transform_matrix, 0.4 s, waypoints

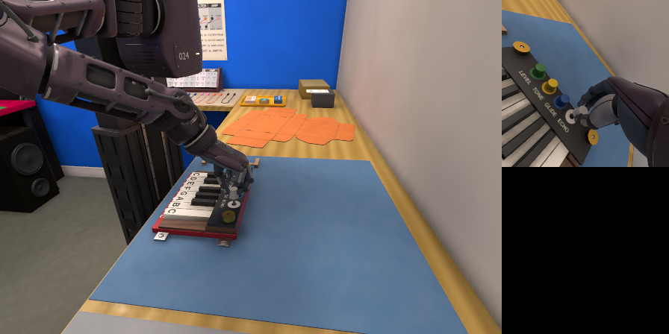R 338 -216 77, 0 0 -100, 87 50 0, 12, tips 12 28 105, 20 52 106, 5 53 105, -8 34 48, -18 34 43. Base. Camera 565 -639 374, -35 82 -46, 92 39 -2
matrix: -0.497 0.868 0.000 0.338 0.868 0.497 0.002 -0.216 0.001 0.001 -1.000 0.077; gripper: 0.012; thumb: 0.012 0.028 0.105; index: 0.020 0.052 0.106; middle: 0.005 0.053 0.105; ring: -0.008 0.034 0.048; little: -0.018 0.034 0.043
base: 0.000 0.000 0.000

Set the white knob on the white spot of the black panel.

matrix: -0.497 0.868 -0.002 0.338 0.868 0.497 0.002 -0.216 0.003 -0.001 -1.000 0.076; gripper: 0.000; thumb: 0.013 0.040 0.101; index: 0.019 0.045 0.103; middle: 0.005 0.046 0.102; ring: -0.008 0.035 0.048
